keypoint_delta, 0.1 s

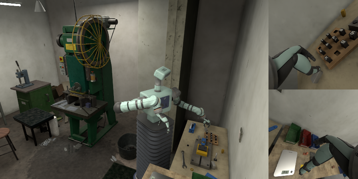R 211 709 1042, 0 100 0, 55 -1 -84, 81, tips 13 -10 103, 18 89 104, 3 90 105. L 834 1127 1681, 0 100 1, -93 0 37, 11, tips 12 -23 104, 13 -56 105, 5 -36 62. Base. Camera 2083, 0 37 93, 100 0 0

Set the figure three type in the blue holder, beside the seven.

R500500500 L529499467495499500504499497t500500500i500500500m500500500 B500500500
